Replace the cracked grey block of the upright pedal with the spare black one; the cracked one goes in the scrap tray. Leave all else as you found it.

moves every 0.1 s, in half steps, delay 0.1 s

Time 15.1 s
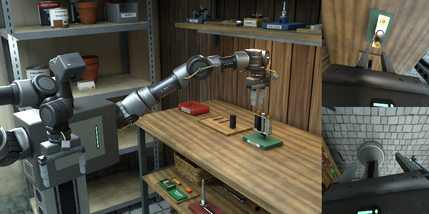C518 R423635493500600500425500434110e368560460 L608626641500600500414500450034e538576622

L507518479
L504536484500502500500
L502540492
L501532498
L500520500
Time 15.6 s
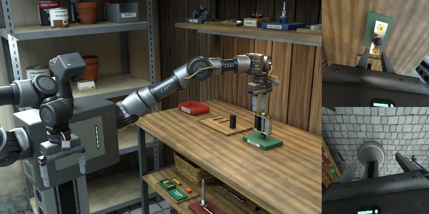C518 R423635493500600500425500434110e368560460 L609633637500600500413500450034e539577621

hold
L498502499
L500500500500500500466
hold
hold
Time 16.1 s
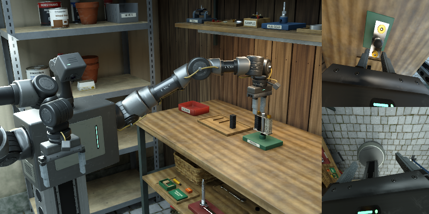C518 R423635493500600500425500434110e368560460 L609635637500600500413500450034e539577622

hold
hold
hold
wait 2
L498500499500450500500
L500500500500400500500e519532483
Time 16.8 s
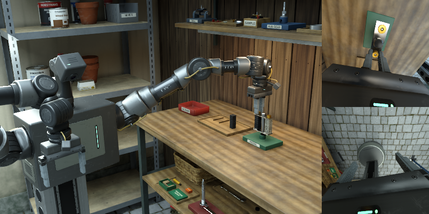C518 R423635493500600500425500434110e368560460 L609635637500600500413500450017e539577622

L498500499500380500500e526546478
L498500499501396498510e517530486
L498500499501480498507
L498500499500568500500
L500498500500610500500
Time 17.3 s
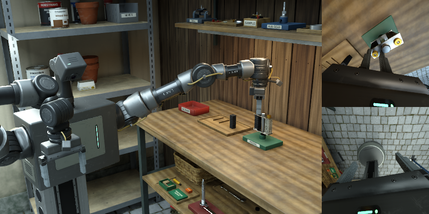C518 R423635493500600500425500434110e369560460 L609636637500600500468500405027e542583620

L500498500500618500500
L500500500500618500500
L500498500500618500500e482474513
L500498500500618500500
L500500500500602500476
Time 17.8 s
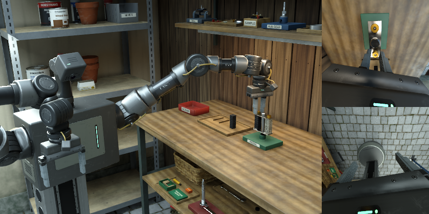C518 R423635493500600500425500434110e369560460 L609636637500600500401500484024e537573624

L498500499498518499500
L500498500498430499500
L500498500500388500500e517524489
L500498500501380498500
L500498500501378498500e523534483
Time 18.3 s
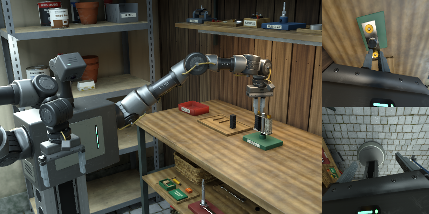C518 R423635493500600500425500434110e368560460 L609636637500600500402500480017e537573624

L500498500500378500500
L498498499500378500500
L498498499500396500510e521540479
L498500499500478500507
L498500499501568498500
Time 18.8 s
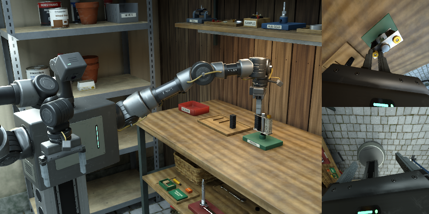C518 R424635493500600500425500434110e369560460 L609635638500600500471500404017e542583620

L497498501500610500500e478460520
L498498499500620500500
L500500500500620500500e480468516
L501498498500618500500
L500498500500618500500
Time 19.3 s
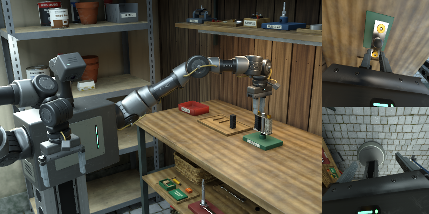C518 R423635493500600500425500434110e368560460 L609636637500600500407500463024e538575624

L500498500498602499476
L499500502498518499500
L500500500500430500500
L500500500500388500500e517526489
L500500500500380500500
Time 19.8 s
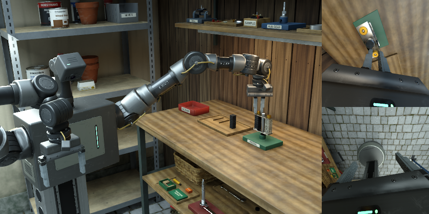C518 R423635493500600500425500434110e368560460 L609635637500600500400500501017e535572625

L500500500500378500500
L500500500500378500500e524538481
L498500499500380500500
L498500499500396500510e521540482
L498500499500478500507
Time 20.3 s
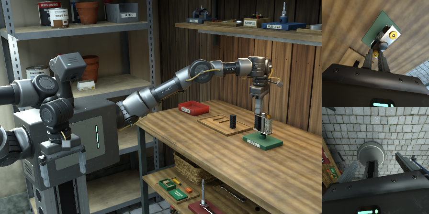C518 R423635493500600500425500434110e368560460 L609635638500600500454500411017e541581621

L498500499500566500500
L498500499500610500500e480464519
L500500500501620498500
L500500500501620498500
L500498500500618500500
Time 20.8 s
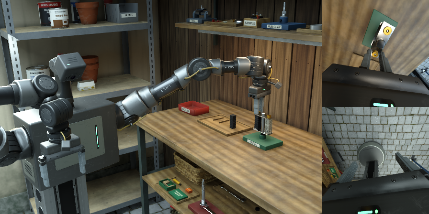C518 R423635493500600500425500434110e368560460 L609635638500600500418500443024e539577623

L500498500500618500500
L500500500500602500476
L500500500498518499500e502502501
L500498500498430499500
L500500500500388500500
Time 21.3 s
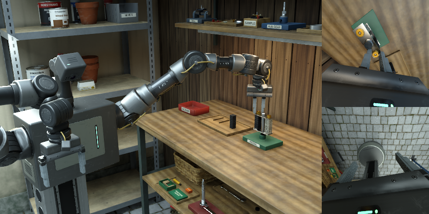C518 R423635493500600500425500434110e368560460 L609635638501600500402500520019e535571625

L501500498500380500500
L501500498500378500500
L500500500500378500500e525540480
L498500499498380499500
L499500497498396499510e521542482
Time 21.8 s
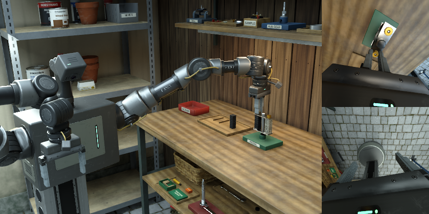C518 R423635493500600500425500434110e369560460 L609635638500600500436500424017e540579621

L499500497500476500508
L500500500500566500500
L498498499500610500500e479460521
L499500502500620500500
L500500500500620500500
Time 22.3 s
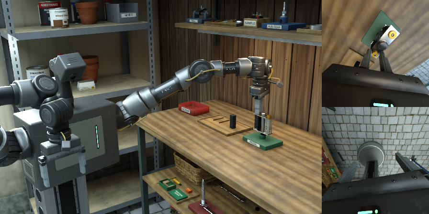C518 R423635493500600500425500434110e369560460 L609635637500600500433500425025e540579621

L500500500498618499500e480470516
L500498500498618499500
L500498500501602498476
L500498500501520498500
L500498500500432500500
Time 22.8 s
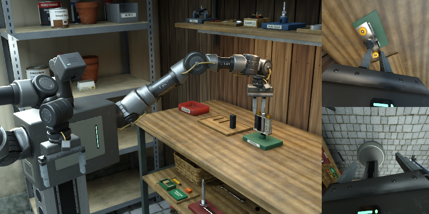C518 R423635493500600500425500434110e369560460 L609635637500600500403500523025e535571625

L500500500500388500500e519528490
L500502500500380500500
L500502500498378499500
L500502500498378499500e523540483
L498502499500380500500
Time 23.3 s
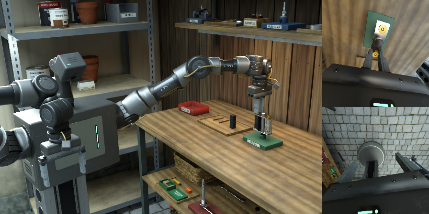C518 R423635493500600500425500434110e369560460 L609635638500600500421500439017e539577623

L498502499500388500500e523544479
L499502497500428500500
hold
hold
L498502499500498500500
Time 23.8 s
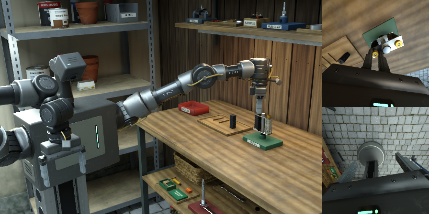C518 R423635493500600500425500434110e369560460 L609635638500600500484500401017e543585619

hold
hold
L498502499500550500510
L500502500500598500507
L500502500499618502500e480464519
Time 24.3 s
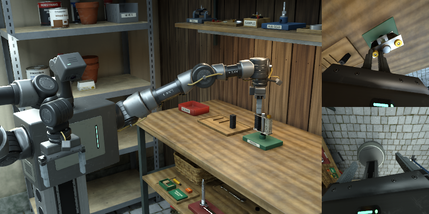C518 R423635493500600500425500434110e369560460 L609635638501600500471501404017e542583620

L500502500501620503500
L500500500500620500500
L498498499498620499500
L498496499500618500500
L500498500501600498476
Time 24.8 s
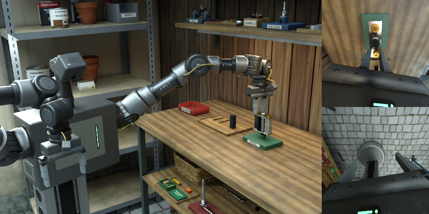C518 R423635493500600500425500434110e369560460 L609635638500600500401500485024e536573625

L500500500500518500500e499500502
L502502501498430499500
L502502501498388499500
L502502501500378500500e522532485
L502502501500378500500
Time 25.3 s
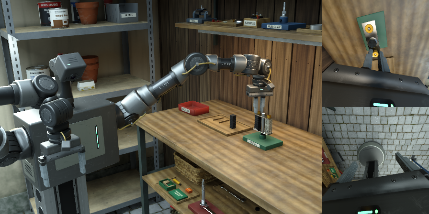C518 R423635493500600500425500434110e368560460 L609635638500600500402500480017e536573625

L502502501500378500500e526542478
L500502500500378500500
L500502500500392500510e522542480
L500502500500476500508
L500502500501566498500e490480510
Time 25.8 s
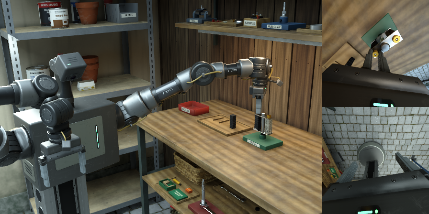C518 R423635493500600500425500434110e369560460 L609635638500600500470500405017e542583619

L500502500500608500500
L499502502500618500500
L500500500500620500500
L500500500500618500500
L500500500500618500500e484478507
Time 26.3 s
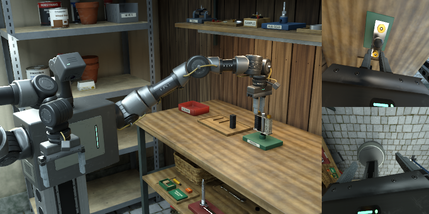C518 R423635493500600500425500434110e369560460 L609635638500600500407500463025e538575624

L500498500500602500476
L500498500500520500500
L502498501500432500500
L502498501500388500500
L502498501501378498500e519530486
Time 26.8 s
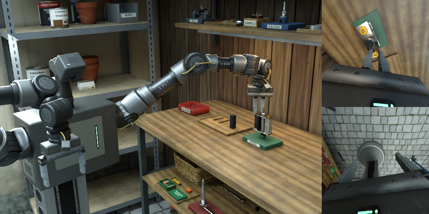C518 R423635493500600500425500434110e368560460 L609635638500600500400500502017e536573625

L502498501501376498500
L502498501501378498500
L500498500501378498500e526544478
L500498500501394498510
L500498500501476498507
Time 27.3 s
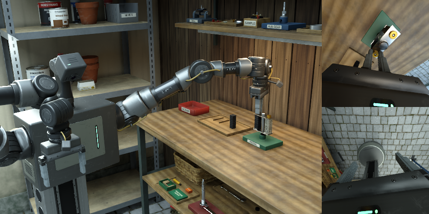C518 R423635493500600500425500434110e368560460 L609635638500600500453500412017e542582620

L500498500500564500500e490480510
L500498500500608500500
L500500500500618500500e478462520
L500500500501620498500
L500498500501618498500
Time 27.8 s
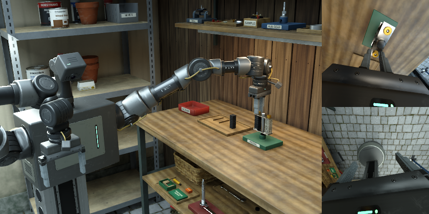C518 R423635493500600500425500434110e369560460 L609635638500600500418500443024e539577622

L500498500500618500500
L500498500500602500476
L500500500498518499500e499500502
L500500500498430499500
L503500499500386500500
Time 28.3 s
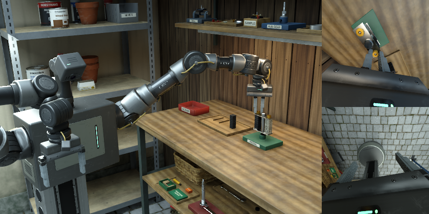C518 R423635493500600500425500434110e368560460 L609635638500600500402500521017e535571625

L503500499500378500500
L503500499498376499500e523536483
L503500499498378499500
L503500499501376498500e526546478
L501500498501392498510
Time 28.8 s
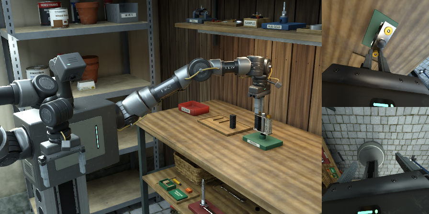C518 R423635493500600500425500434110e368560460 L609635638500600500435500424017e540579621

L501500498501476498507
L502500501500566500500e490480510
L502500501500608500500
L500500500500616500500e478462520
L498498499498618499500
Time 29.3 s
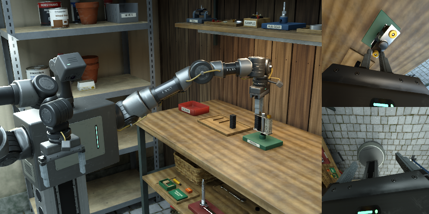C518 R423635493500600500425500434110e369560460 L609635638499600500433500426024e540579621

L498498499498620499500
L500498500501618498500
L500498500501602498476
L500500500500520500500e502502501
L500500500500430500500
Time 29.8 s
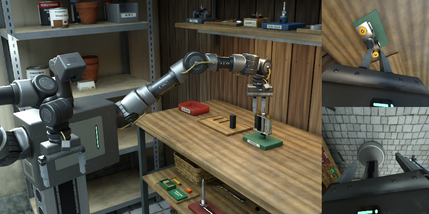C518 R423635493500600500425500434110e368560460 L609635638500600501403500524024e535571625

L501502498500388500500
L503502499498380499500
L502502501498378499500e525540484
L502502501500378500500
L501502498500378500500
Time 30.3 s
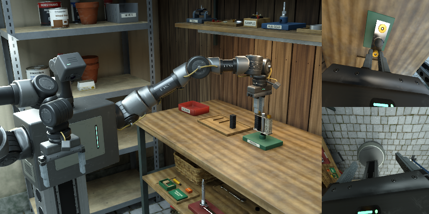C518 R423635493500600500425500434110e369560460 L609635638500600500420500440017e539577622

L501502498500394500510e521540482
L501502498500476500508
L502502501501564498500e490480510
L499498502501610498500
L497496501500618500500
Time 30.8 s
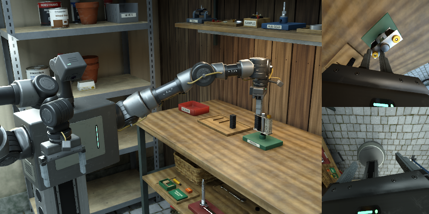C518 R424635493500600500425500434110e369560460 L609636638500600500450500413025e542582620

L500498500500620500500e479466518
L501500498500618500500
L501500498500618500500
L500498500498604499476
L499498502498522499500
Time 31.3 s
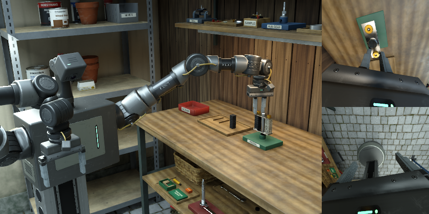C518 R423635493500600500425500434110e368560460 L609635637500600501400500505025e536572624

L499498502500430500500e511516492
L501500498500388500500
L501500498500378500500
L501500498500378500500e524538481
L502500501500376500500
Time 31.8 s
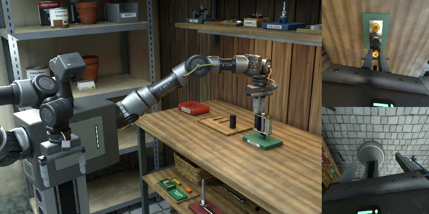C518 R423635493500600500425500434110e369560460 L609635638500600500409500460017e538575623

L503500499501378498500e526546478
L503500499501386498500
L503500499501428498500
hold
L503500499501494498500
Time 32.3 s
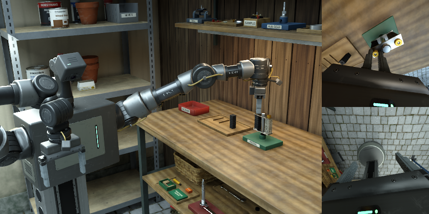C518 R423635493500600500425500434110e369560460 L609635638499600500482500402017e543585619

hold
L503500499500506500510
L500500500500548500507e493486508
L500500500501594498500
L500500500501616498500e478460520
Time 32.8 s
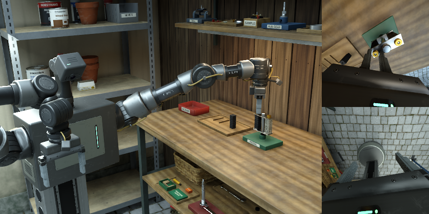C518 R423635493500600500425500434110e369560460 L609635638500600500470500405027e543584619

L498498499500618500500
L499498502500618500500
L500498500500620500500
L500500500500620500500
L500500500500602500476
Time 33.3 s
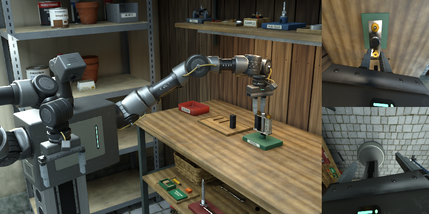C518 R423635493500600500425500434110e368560460 L609635638500600501401500484024e537573624

L500498500498520499500e501500503
L500498500498432499500
L500500500500388500500
L500500500500378500500
L500500500500376500500e524538481
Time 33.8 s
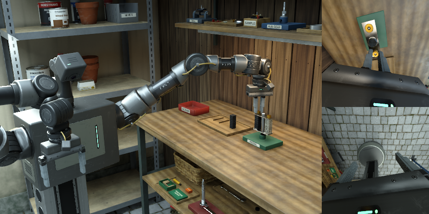C518 R423635493500600500425500434110e369560460 L609635638500600500402500481017e537574624

L500500500500378500500
L500500500500378500500e526548478
L500500500501396498510
L500500500501478498507
L500500500500566500500e490480510
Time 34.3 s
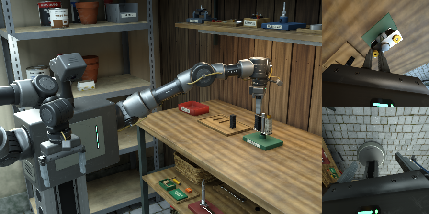C518 R423635493500600500425500434110e368560460 L609635638500600500470500404017e543584619

L500500500500610500500
L500500500500620500500e478460520
L500498500500620500500
L500498500500618500500
L500498500498618499500e481472514
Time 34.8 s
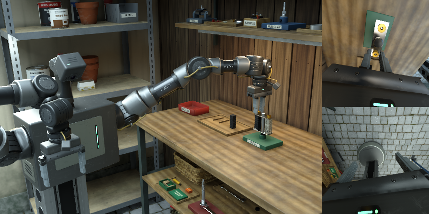C518 R423635493500600500425500434110e369560460 L609635638500600500407500462024e538576623

L498498499498602499476
L500500500500520500500
L500500500500432500500e511516492
L500500500500388500500
L500500500500380500500
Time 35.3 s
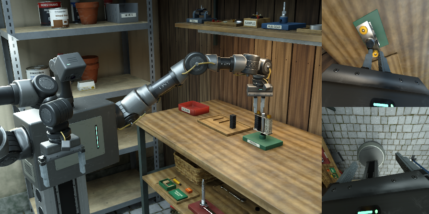C518 R423635493500600500425500434110e368560460 L609635638500600500400500502017e536573625

L500500500500378500500e523536483
L500500500501378498500e526544478
L500500500501378498500
L500500500500394500510
L500500500500478500507e506512497
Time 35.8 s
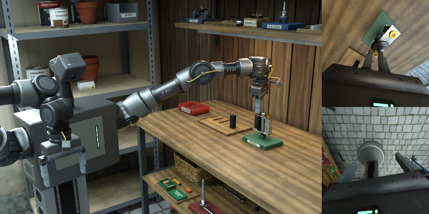C518 R423635493500600500425500434110e368560460 L609635638500600500454500411017e542582620

L500500500501566498500
L500500500501610498500e480462519
L500498500500618500500
L500498500500620500500
L500500500500620500500
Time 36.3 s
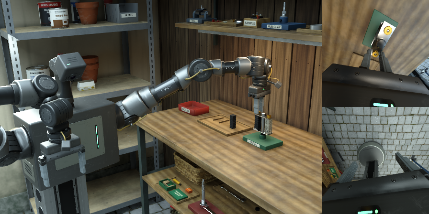C518 R423635493500600500425500434110e369560460 L609635638500600500418500442024e540578622

L500498500500618500500
L498498499500602500476
L500500500498520499500e498498503
L500500500498432499500
L500500500500388500500e518528487
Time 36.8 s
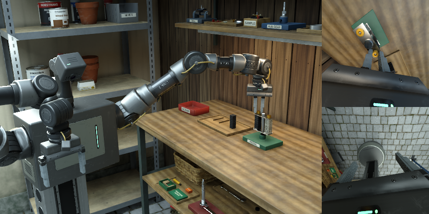C518 R423635493500600500425500434110e369560460 L609635638500600500402500520017e535572625

L500500500500378500500
L500500500500376500500e524538481
L500500500500378500500
L500500500500380500500e526546478
L500500500501396498510
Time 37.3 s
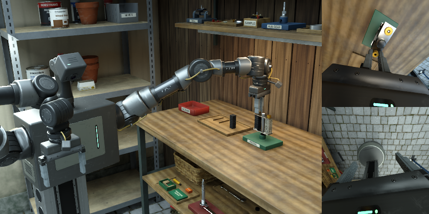C518 R423635493500600500425500434110e368560460 L609635638500600500436500423017e541580621

L500500500501478498507
L499500502500566500500e490480510
L499500502500610500500
L500500500500618500500
L499498497500618500500e477464517
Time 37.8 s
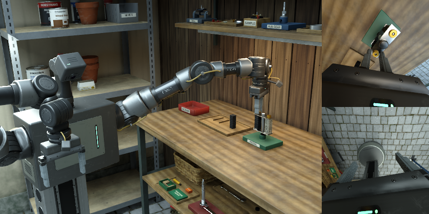C518 R423635493500600500425500434110e369560460 L609635638500600500432500426024e541580621

L498498499500618500500
L500498500500618500500
L500498500498602499476
L500498500498520499500
L500500500501430498500e513516493
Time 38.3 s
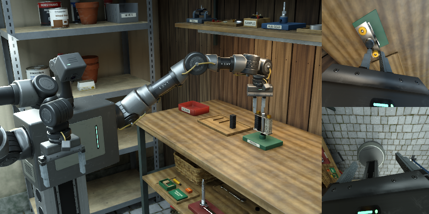C518 R423635493500600500425500434110e368560460 L609635638500600500403500524024e535571625

L500500500500388500500
L500500500500380500500
L500500500500378500500e522538480
L500500500500376500500
L500500500500378500500e525546480
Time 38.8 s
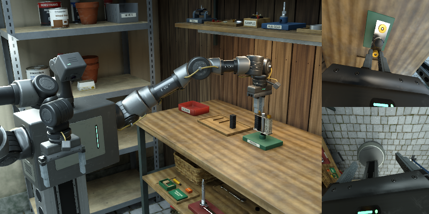C518 R423635493500600500425500434110e369560460 L609635638500600500420500440017e540578622

L500500500501396498510
L500500500501478498507
L500500500500568500500
L499500502500612500500
L499500502500620500500e475458520
